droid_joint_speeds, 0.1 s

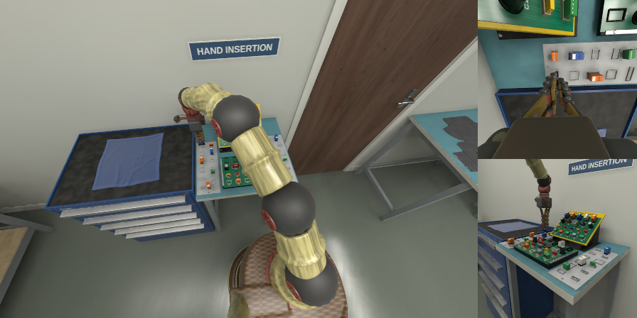R joints -28 41 16 65 0 58 114, 681 351 67, 0 0 -100, -100 -7 0, 3. Torso joints 302. Camera 52 192 820, 55 -5 -84, -8 -100 0

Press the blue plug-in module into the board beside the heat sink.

[0.16, -0.56, 0.19, 0.57, 0.00, -0.20, -0.17, 1.00, 0.000]
